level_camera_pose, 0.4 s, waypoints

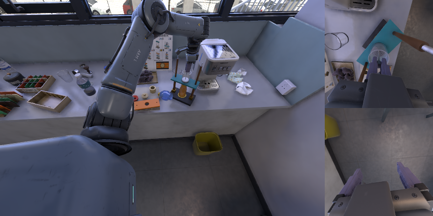R 406 770 -265, 0 100 0, 16 0 -99, 94. L 175 462 651, 0 100 0, -2 0 -100, 12. Base. Head 81 55. Camera 1717, 0 82 57, 100 0 0
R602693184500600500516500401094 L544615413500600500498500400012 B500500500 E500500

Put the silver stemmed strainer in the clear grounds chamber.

L544616413500600500498500400037
